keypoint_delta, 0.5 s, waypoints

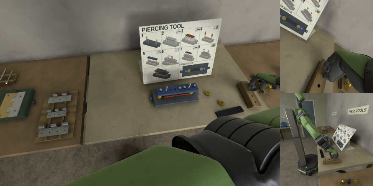R 623 601 392, 0 100 0, 1 0 100, 5, tips 15 36 124, 24 56 126, 6 57 125, -10 40 63. Base. Camera 662, 0 86 51, 100 0 0

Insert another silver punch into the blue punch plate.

R500490500501500506501500495t500503499i499497499m500498500 B500500500
